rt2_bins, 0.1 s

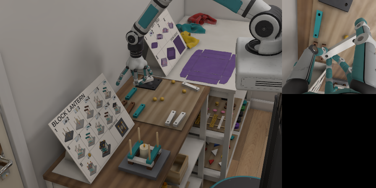R 636 -149 137, 1 0 -100, -66 75 -1, 21, tips 0 -19 147, 98 -32 141, 10 15 146, -10 14 147, -98 -32 141. Base. Camera 230 1394 1074, 21 -82 -54, -98 -21 -5

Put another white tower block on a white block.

0 122 144 134 128 128 118 245 128 128 128 128 128 128 128 128 128 128 128 128 128 128 128 128 128 128
